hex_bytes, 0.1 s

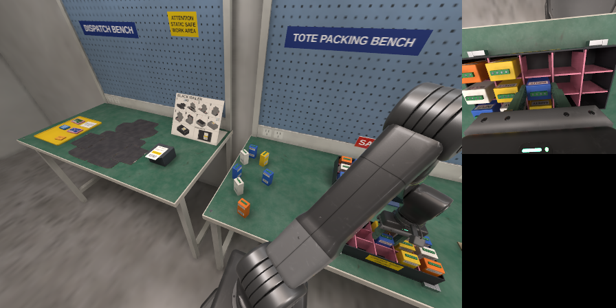R 562 649 302, 0 100 0, -92 0 39, 49. Base. Camera 727, 0 63 77, 100 0 0

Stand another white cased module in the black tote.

7FA8027D88008008008E1800800800
